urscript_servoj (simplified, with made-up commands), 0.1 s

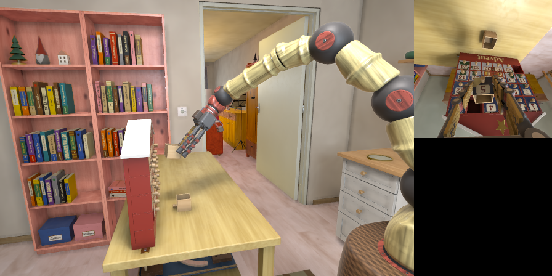R joints 55 23 14 79 49 56 -92, 587 -489 237, 67 15 -73, -20 98 1, 49. Torso joints 62. Base. Camera 650 369 448, -19 -96 -19, -98 20 -2
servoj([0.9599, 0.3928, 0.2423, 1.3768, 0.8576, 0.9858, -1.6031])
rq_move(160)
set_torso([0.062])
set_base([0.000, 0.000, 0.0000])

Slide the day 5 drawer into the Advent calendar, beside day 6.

servoj([0.9558, 0.4054, 0.2184, 1.3395, 0.8412, 0.9729, -1.5286])
rq_move(171)
set_base([0.000, 0.000, 0.0001])
